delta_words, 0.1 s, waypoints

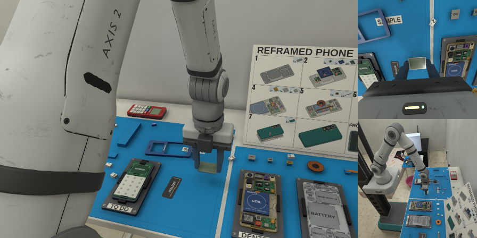R 48 462 500, 0 100 1, 96 0 -29, 45. Camera 518, -3 54 84, 100 6 0

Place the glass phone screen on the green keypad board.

R left 114 up 5 away 23 tipnear 1 close 8
